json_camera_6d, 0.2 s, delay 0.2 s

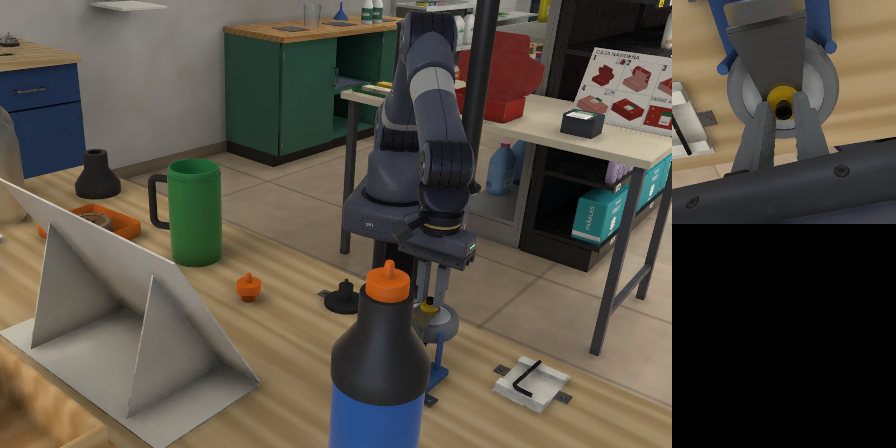R 152 116 1067, -5 91 41, -83 -26 49, 18. Base. Camera 1438, 5 -92 -40
{"arm": {"position": [0.152, 0.116, 1.067], "rotation": [-0.553, 0.319, -0.769, -0.832, -0.264, 0.489], "gripper": 0.018}, "base": [0.000, 0.000, 0.000]}

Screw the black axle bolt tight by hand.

{"arm": {"position": [0.152, 0.116, 1.067], "rotation": [0.305, 0.404, -0.862, -0.951, 0.080, -0.300], "gripper": 0.018}, "base": [0.000, 0.000, 0.000]}
